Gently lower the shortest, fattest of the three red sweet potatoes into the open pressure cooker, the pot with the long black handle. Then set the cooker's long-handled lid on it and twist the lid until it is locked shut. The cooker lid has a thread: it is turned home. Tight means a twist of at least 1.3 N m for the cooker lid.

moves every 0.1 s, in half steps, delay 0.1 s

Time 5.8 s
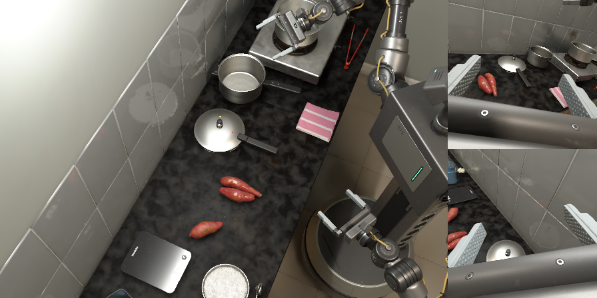C561 R537837540412530463452459578110e654799589 L588867405440510580580496560110e663889306

hold
Re500516512
Re498542526
Re495560537
Re489568538
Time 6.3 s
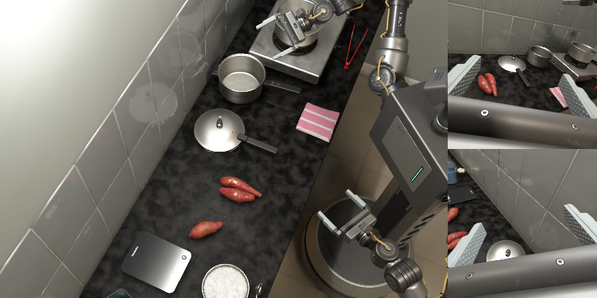C561 R537837540412530462452459578110e654803592 L588867405440510580580496560110e663889306

Re485568536
Re482568533
Re479564528
Re475564525
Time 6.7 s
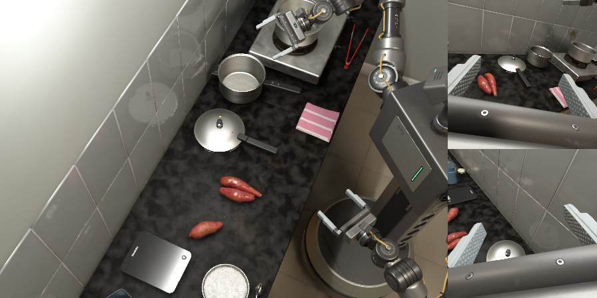C561 R537837540412530462452459578110e652817599 L588867405440510580580496560110e663889306

Re471566523
Re467564519
Re465560515
Re463556512
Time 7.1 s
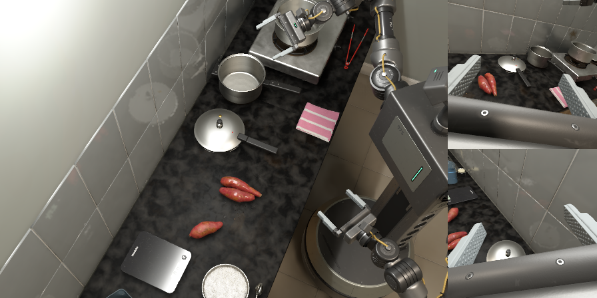C561 R537837540412530462452459578110e646830603 L588867405440510580580496560110e663889306

Re462554510
Re461554508
Re461546504
Re463544503
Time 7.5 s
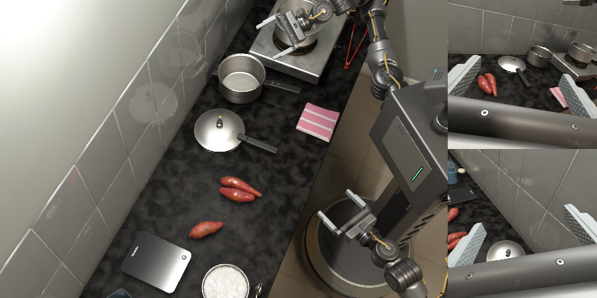C561 R537837540412530462452459578110e639841606 L588867405440510580580496560110e663889306

Re463538500
Re464532497
Re467528498
Re466526496
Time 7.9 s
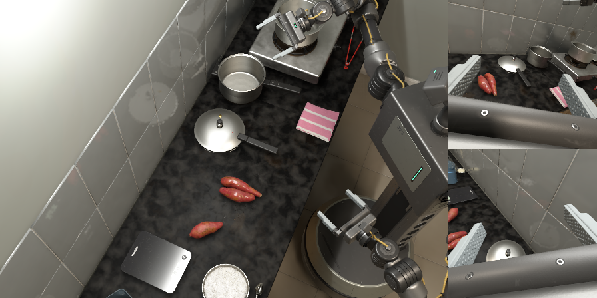C561 R537837540412530462452459578110e632849606 L588867405440510580580496560110e663889306

Re468526495 Le502500499
Re471522493
Re474520494 Le498500501
Re476518493
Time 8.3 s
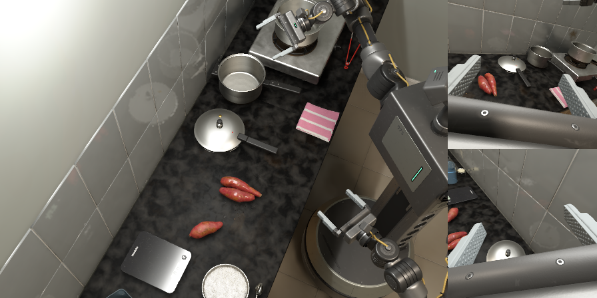C561 R537837540412530462452459578110e626854605 L588867405440510580580496560110e663889306

Re476516493
Re478514494
Re481514495
Re477512492
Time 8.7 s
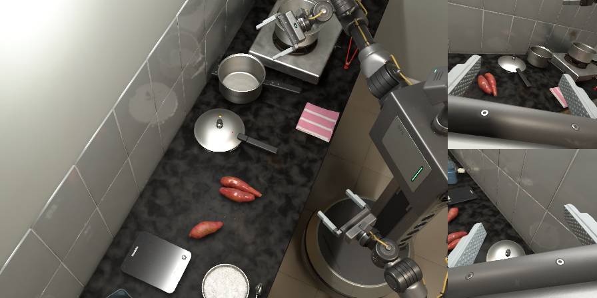C561 R537837540412530462452459578110e621857604 L588867405440510580580496560110e663889306

R497508490499500498485
R493522472498502497500e481498495
R485542449497504495500e476488493
R478556428496504493500
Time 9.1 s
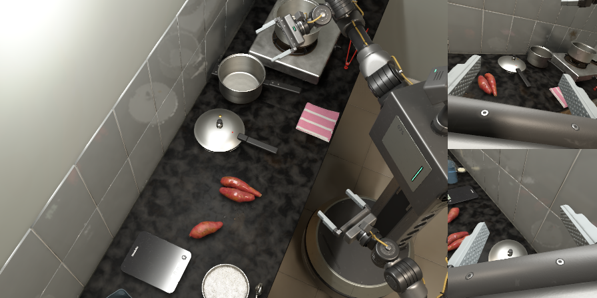C561 R536840537413531463453460578095e617858603 L588867405440510580580496560110e663889306

R474568412497504490500
R473574407496504489500
R478562419495504491500
R485540449
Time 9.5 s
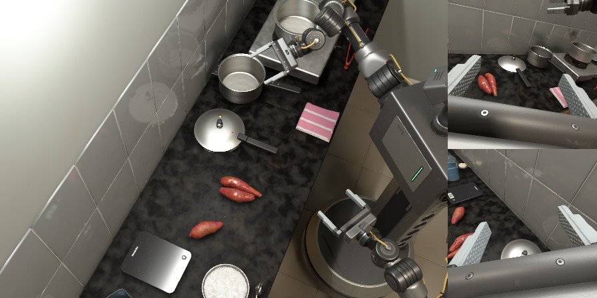C561 R530853520414536465453465581095e608851600 L588867405440510580580496560110e663889306

R492520473498500497500e474480487
R496514481e492472493 Le500500500
R496512484499500498500e500462496
R496514484499502498500e502452495
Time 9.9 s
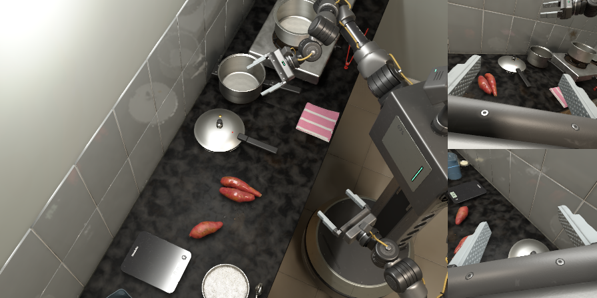C561 R529858514414537465452468582095e602845597 L588867405440510580580496560110e663889306

R493518483e502438492
R493518483499504498500
R496518484498504497500
R497520483
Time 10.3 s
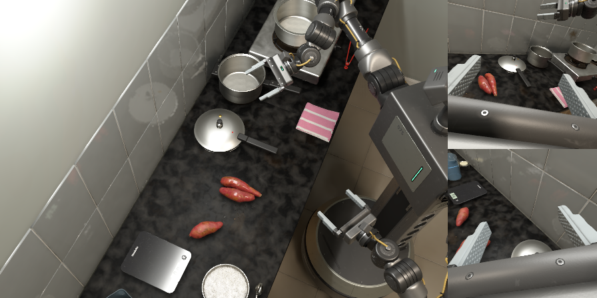C561 R527861510414538466453469583095e602836595 L588867405440510580580496560110e663889306

R491528471500502496500e471456473
R483546445499504494500e438440446
R475560422497504490500e408438416
R472570408494504490500e392456397
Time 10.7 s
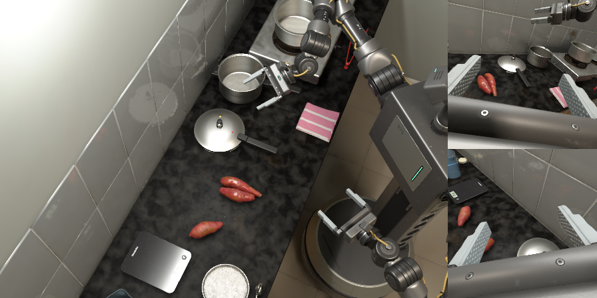C561 R525868503414540468454471584095e595826589 L588867405440511580580496560110e663889306

R472574405494504490500e389484388
R475576406494504490500e391508382
R474574409494504490500e401526384
R474574409494506490500e415530385
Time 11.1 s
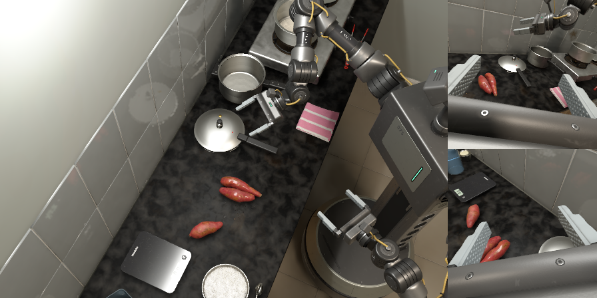C561 R519882484417546469455478587095e573821567 L588867405440510580580496560110e663889306

R474574409495506491500e428526380
R474572409495506491500e442522379
R474570409495504491500
R474572409494504490500
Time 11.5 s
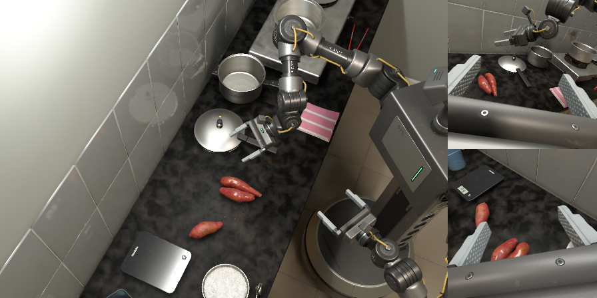C561 R513897466418550470458484589095e557826543 L588867405440510580580496560110e663889306

R474574409494504490500
R473572410496506489500
R474572409496506489500e481548401
R473572407495506491500e490548405
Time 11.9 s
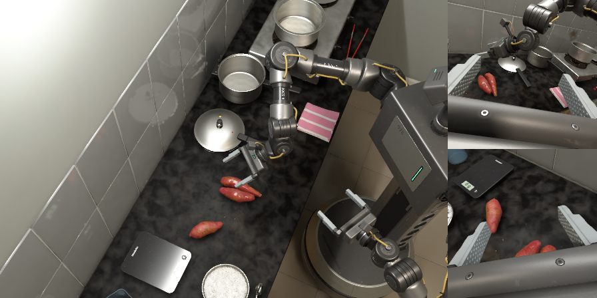C561 R508912447421555471460491591095e550836523 L588867405440511580580496560110e663889306

R473572410495504491500
R472570413495504491500
R474566416495504491500
R478556428495504491500
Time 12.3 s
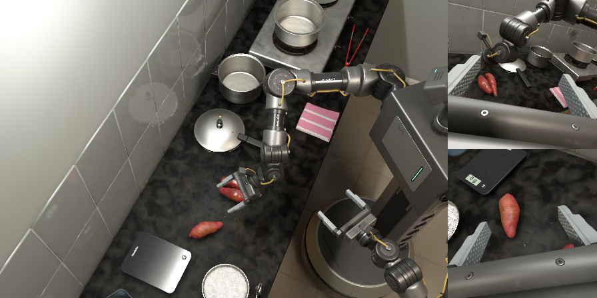C561 R502927429424559472463496593095e548847504 L588867405440510580580496560110e663889306

R482542444496504493500
R488528461
R491516480499500498500
hold
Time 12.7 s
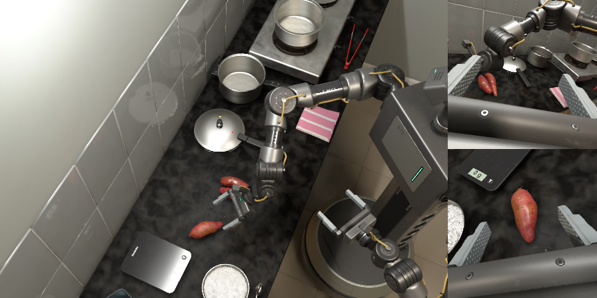C561 R499935418426561473465500594095e550855492 L588867404440510580580496560110e663889306

R498500501
hold
hold
R488514495500500500485
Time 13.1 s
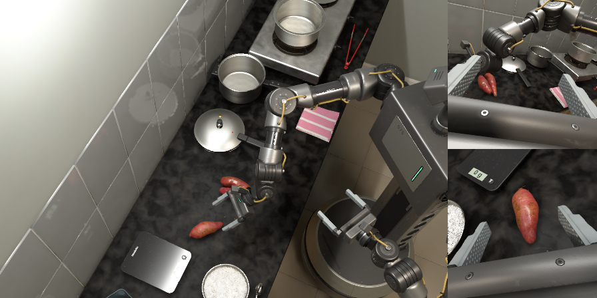C561 R499936418426562472465500594095e550856491 L588867405440510580580496560110e663889306

R475530491500498500500
R459550488
R448558485500496500500
R452560483
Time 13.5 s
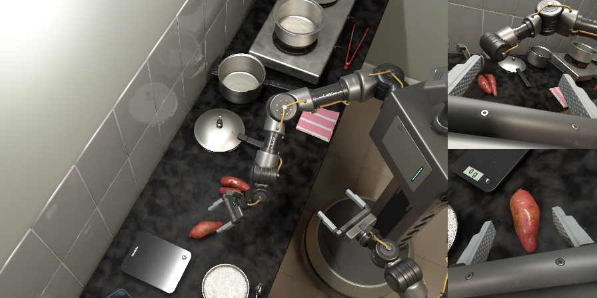C561 R493943416427562472464500593080e551860489 L588867405440510580580496560110e663889306

R457552485
R465544487
R468538488e519552473
R476530490
